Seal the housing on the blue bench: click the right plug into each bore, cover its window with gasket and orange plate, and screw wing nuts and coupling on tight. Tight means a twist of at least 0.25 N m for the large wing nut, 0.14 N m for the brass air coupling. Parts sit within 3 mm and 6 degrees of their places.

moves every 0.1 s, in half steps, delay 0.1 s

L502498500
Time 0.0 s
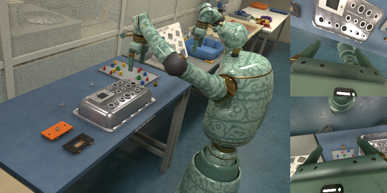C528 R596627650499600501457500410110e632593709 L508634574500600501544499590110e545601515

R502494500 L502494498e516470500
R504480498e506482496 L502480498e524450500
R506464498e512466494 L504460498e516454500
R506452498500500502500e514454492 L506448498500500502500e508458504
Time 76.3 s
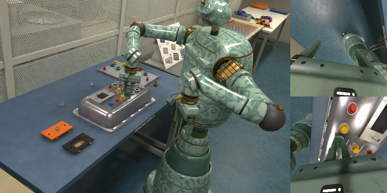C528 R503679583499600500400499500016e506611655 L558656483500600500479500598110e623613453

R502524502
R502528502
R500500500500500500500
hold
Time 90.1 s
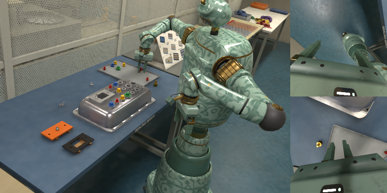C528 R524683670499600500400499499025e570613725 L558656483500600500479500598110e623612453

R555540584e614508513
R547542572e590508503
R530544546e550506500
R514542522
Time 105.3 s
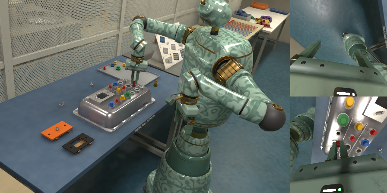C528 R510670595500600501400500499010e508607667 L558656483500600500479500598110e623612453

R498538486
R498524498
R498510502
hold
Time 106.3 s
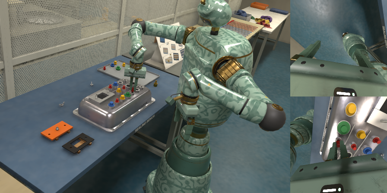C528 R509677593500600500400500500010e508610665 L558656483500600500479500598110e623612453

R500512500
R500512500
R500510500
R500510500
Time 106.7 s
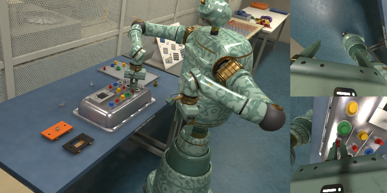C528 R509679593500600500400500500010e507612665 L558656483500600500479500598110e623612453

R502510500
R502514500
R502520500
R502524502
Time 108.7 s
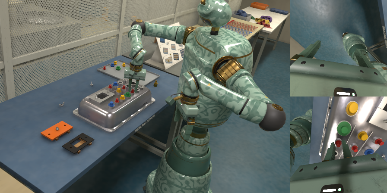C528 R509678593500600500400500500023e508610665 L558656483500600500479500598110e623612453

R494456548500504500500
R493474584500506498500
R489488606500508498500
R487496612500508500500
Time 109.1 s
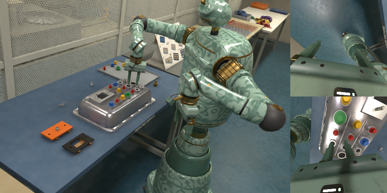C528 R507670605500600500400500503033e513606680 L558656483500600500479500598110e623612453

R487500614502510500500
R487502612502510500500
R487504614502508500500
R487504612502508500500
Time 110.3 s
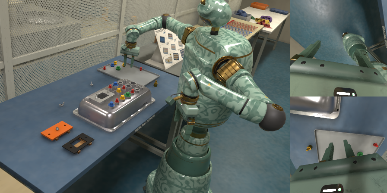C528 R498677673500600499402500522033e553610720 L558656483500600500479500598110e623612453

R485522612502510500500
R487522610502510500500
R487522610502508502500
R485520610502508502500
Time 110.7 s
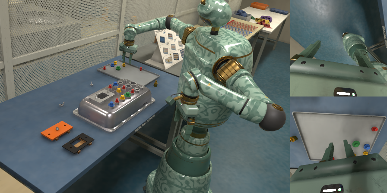C528 R495682699501600500404501529033e562611723 L558656483500600500479500598110e623612453

R485520610500510500500
R485522608500510500500
R487526602502508502500
R489530590502508502500
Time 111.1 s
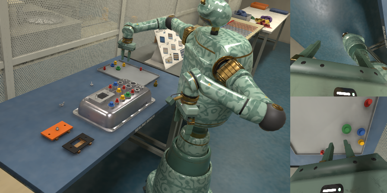C528 R492687722500600499406501535033e561612723 L558656483500600500479500598110e623612453

R493536558
R496540528502502500500
R498526508
hold
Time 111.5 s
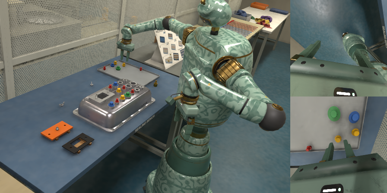C528 R491695733501600499407501538033e557613721 L558656483500600500479500598110e623612453

hold
hold
R500502494500500500490
R502506490
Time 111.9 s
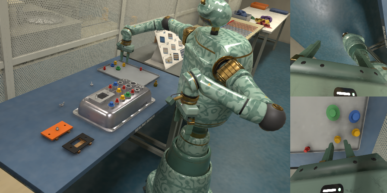C528 R491695733500600500407500538032e557613721 L558656483500600500479500598110e623612453

R502510492
R502512498
R500516500
R500518500
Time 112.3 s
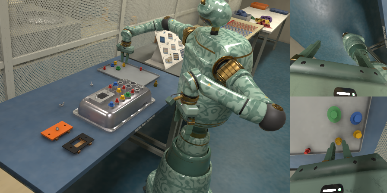C528 R491698732500600500407500538023e556614721 L558656483500600500479500598110e623612453

R502516500
R502512500
R500510500
R500508502
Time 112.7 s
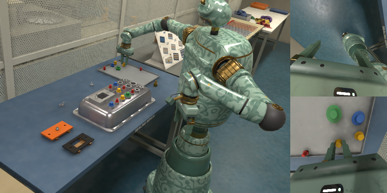C528 R491701732500600500407501538023e555614721 L558656483500600500479500598110e623612453

R500506500
hold
hold
R502502500500500500478
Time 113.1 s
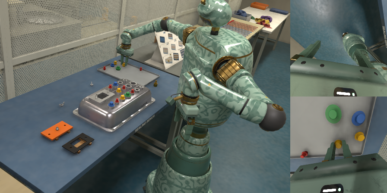C528 R491702732500600500407500538023e555615721 L558656483500600500479500598110e623612453

hold
R502504500
hold
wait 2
R502478498
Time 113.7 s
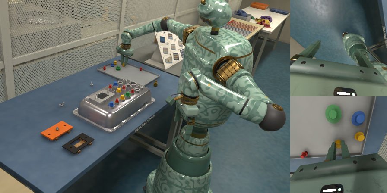C528 R491702732500600500407500538017e555615721 L558656483500600500479500598110e623612453

R500456490
R500446462
R499448428
R499456408
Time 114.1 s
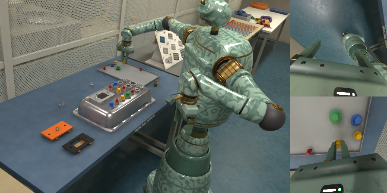C528 R491694728500600500407500538017e558613722 L558656483500600500479500598110e623612453

R499466400
R499470396
R499470394
R501470396
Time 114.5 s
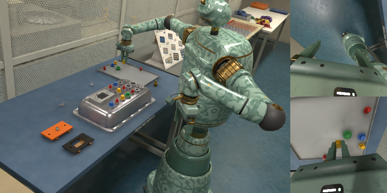C528 R491685706500600501407499538017e559612722 L558656483500600500479500598110e623612453

R499470396
R499470396
R499470396
R499470396e454490480
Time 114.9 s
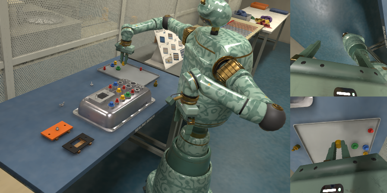C528 R491679684500600501408500538017e552612719 L558656483500600500479500598110e623612453

R499470396
R499470398
R499470396
R499472396
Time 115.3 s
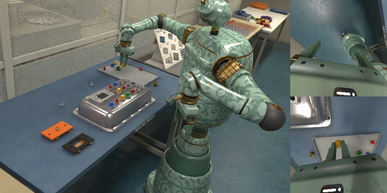C528 R491673662500600501408499538017e539610712 L558656483500600500479500598110e623612453

R499474396
R501482396
R499488394
R499496394
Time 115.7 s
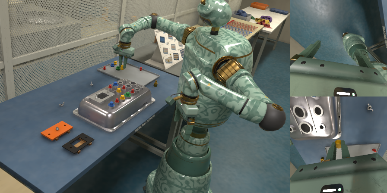C528 R491668640500600501407500538017e525609700 L558656483500600500479500598110e623612453

R499502398
R501514418e457504438
R501526444
R500534474
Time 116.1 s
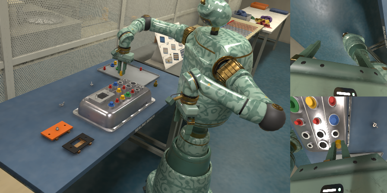C528 R491670620500600501407500538017e516610687 L558656483500600500479500598110e623612453

R500536492
R502522500
hold
R500500502
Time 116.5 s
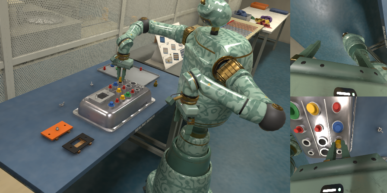C528 R491676618500600500407500538017e516613686 L558656483500600500479500598110e623612453

hold
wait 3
R502500500
R502504500
R500508500
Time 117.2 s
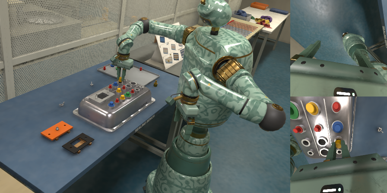C528 R491676618500600500407500538017e516613686 L558656483500600500479500598110e623612453

R500510500
R500512500
R500512500
R502510500
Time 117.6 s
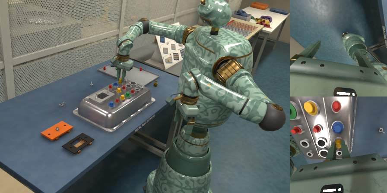C528 R491678618500600500407500538017e515614686 L558656483500600500479500598110e623612453

R502510500
R502514500
R502518502
R502522502
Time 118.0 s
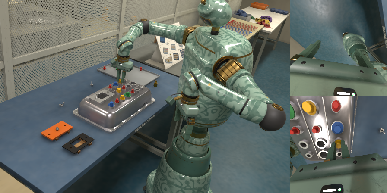C528 R491679618499600500407499538017e516615686 L558656483500600500479500598110e623612453

R502528502
R498500500500500500500
R500500500
R500500500
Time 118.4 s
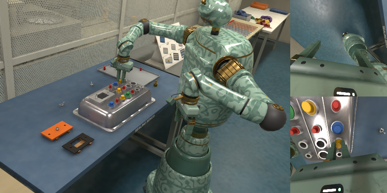C528 R491679618499600500407499538017e516615686 L558656483500600500479500598110e623612453

R500500500500500500500
hold
hold
R502498500
R502496500
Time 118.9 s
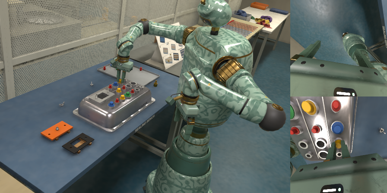C528 R491679618499600500407499538016e516615686 L558656483500600500479500598110e623612453

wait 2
R500496500500500498512
R500498500
R502498500
R502494502
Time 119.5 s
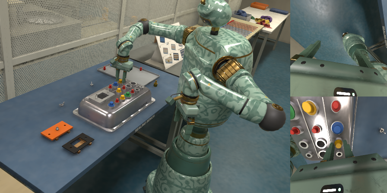C528 R491679618500600500407500538029e516615686 L558656483500600500479500598110e623612453

R500472506
R496450514500500500504
R490456548
R487476586
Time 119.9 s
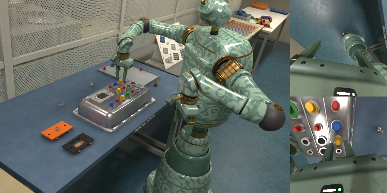C528 R490674620500600500407500538033e516612687 L558656483500600500479500598110e623612453

R483496610
R481508614
R479516614
R481520610
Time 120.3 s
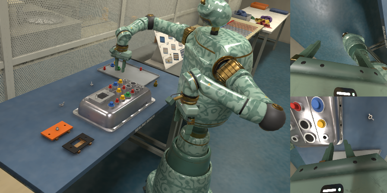C528 R486672643500600499407500538033e529610704 L558656483500600500479500598110e623612453

R481522614
R481522612
R481524614
R481524610
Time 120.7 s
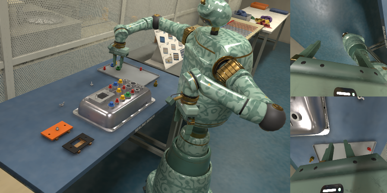C528 R482677667501600499407501538033e539611712 L558656483500600500479500598110e623612453

R481522612
R481522612502500502500
R481524614
R479522612
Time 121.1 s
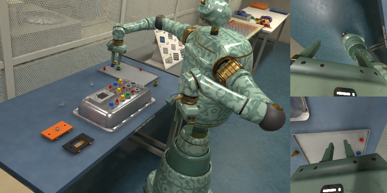C528 R477682690500600500407500538033e544612716 L558656483500600500479500598110e623612453

R479522612
R479524610
R481528604
R483530592
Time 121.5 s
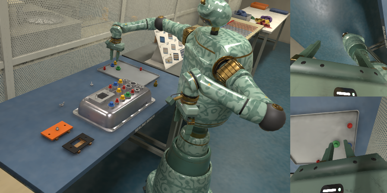C528 R473687714500600499407501538033e543615714 L558656483500600500479500598110e623612453

R489536558
R494540526
R498526506
R498508500
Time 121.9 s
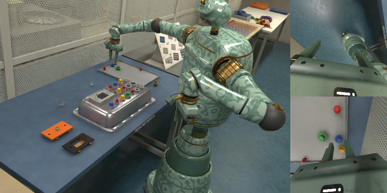C528 R471695725500600499407501538033e539618711 L558656483500600500479500598110e623612453

hold
hold
R500508498502500500495
R502516498
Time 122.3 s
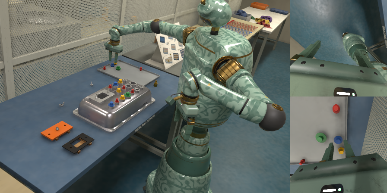C528 R471696725500600500407500538027e539618711 L558656483500600500479500598110e623612453

R502518498e494500496
R502518500
R500514500
R502514500
